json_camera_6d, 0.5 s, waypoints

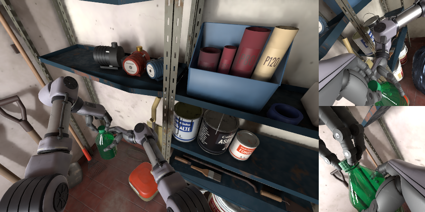R -263 173 677, -84 53 -8, -43 -59 69, 76, tips 16 1 124, 25 92 125, 5 94 125, -15 92 122, -37 87 110. L -256 99 618, 0 81 58, -90 25 -35, 22, tips 19 -29 124, 22 -65 125, 5 -66 125, -12 -43 56, -28 -40 50. Base. Head -10 40. Camera 1518, 0 -76 -64
{"right": {"position": [-0.263, 0.173, 0.677], "rotation": [-0.319, -0.612, -0.724, -0.430, -0.587, 0.686], "gripper": 0.076, "thumb": [0.016, 0.001, 0.124], "index": [0.025, 0.092, 0.125], "middle": [0.005, 0.094, 0.125], "ring": [-0.015, 0.092, 0.122], "little": [-0.037, 0.087, 0.110]}, "left": {"position": [-0.256, 0.099, 0.618], "rotation": [0.433, 0.522, -0.735, -0.901, 0.253, -0.351], "gripper": 0.022, "thumb": [0.019, -0.029, 0.124], "index": [0.022, -0.065, 0.125], "middle": [0.005, -0.066, 0.125], "ring": [-0.012, -0.043, 0.056], "little": [-0.028, -0.040, 0.050]}, "base": [0.000, 0.000, 0.000], "head": [-0.176, 0.701]}

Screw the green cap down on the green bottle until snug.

{"right": {"position": [-0.262, 0.177, 0.672], "rotation": [-0.319, -0.607, -0.728, -0.444, -0.582, 0.681], "gripper": 0.061, "thumb": [0.017, 0.036, 0.122], "index": [0.025, 0.073, 0.126], "middle": [0.004, 0.083, 0.125], "ring": [-0.015, 0.086, 0.122], "little": [-0.037, 0.087, 0.110]}, "left": {"position": [-0.255, 0.103, 0.613], "rotation": [0.367, 0.535, -0.761, -0.930, 0.208, -0.303], "gripper": 0.006, "thumb": [0.014, -0.060, 0.111], "index": [0.021, -0.048, 0.119], "middle": [0.005, -0.051, 0.119], "ring": [-0.012, -0.043, 0.056], "little": [-0.027, -0.039, 0.051]}, "base": [0.000, 0.000, 0.000], "head": [-0.176, 0.701]}
